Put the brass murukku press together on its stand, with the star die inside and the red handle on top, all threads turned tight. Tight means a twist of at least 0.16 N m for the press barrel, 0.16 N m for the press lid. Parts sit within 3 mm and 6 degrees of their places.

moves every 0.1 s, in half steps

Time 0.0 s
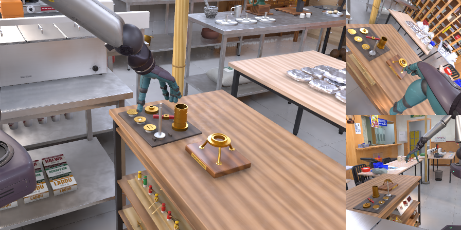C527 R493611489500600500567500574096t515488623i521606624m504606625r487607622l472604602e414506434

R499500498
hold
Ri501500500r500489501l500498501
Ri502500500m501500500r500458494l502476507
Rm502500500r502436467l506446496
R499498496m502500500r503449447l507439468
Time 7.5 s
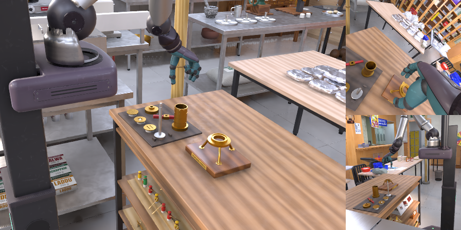C527 R513617552500600500584500555063t515508624i524585626m506586625r490540566l478539560e499487495

R419596577500496500500
R419596577500496500500
R419598577
R422596577502496499500e506616608
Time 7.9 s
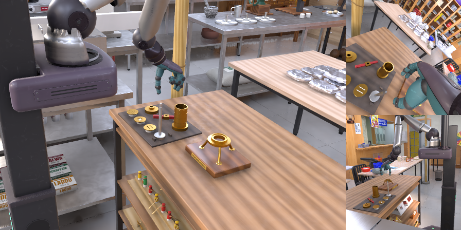C527 R500633565500600500582500557063t515508624i524585626m506586625r490540566l478539560e505504513

R420596576502496499500e494616604
R420596576e482616600
R422596575500496500500e470614593
R422598575
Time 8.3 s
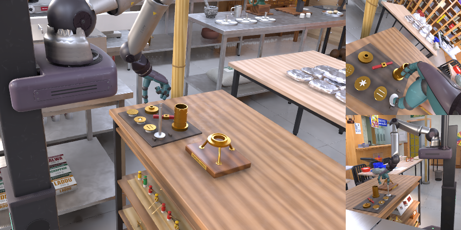C527 R487649578500600500581500558063t515508624i524585626m506586625r490540566l478539560e503523530

R427594571500496500500
R433586565
R444574553
R455562541
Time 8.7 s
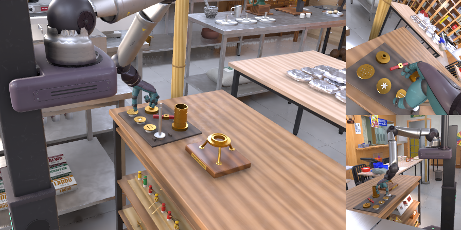C527 R476663589500600500580500560063t515508624i524585626m506586625r490540566l478539560e495539542

R470544527
R483524514
hold
hold
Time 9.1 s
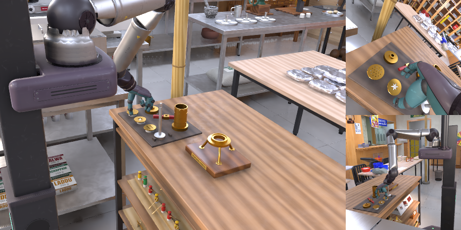C527 R472669593500600500580500560063t515508624i524585626m506586625r490540566l478539560e492545545

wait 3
R499498496
R499496496
hold
hold
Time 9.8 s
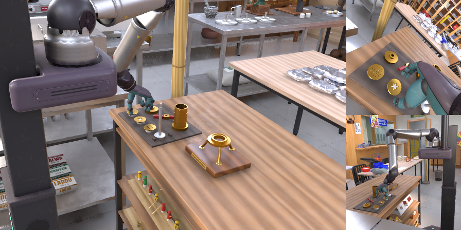C527 R472669592500600500580500560063t515508624i524585626m506586625r490540566l478539560e492544545

hold
R500520500
R504542502
R504558502
R502554503e493554504
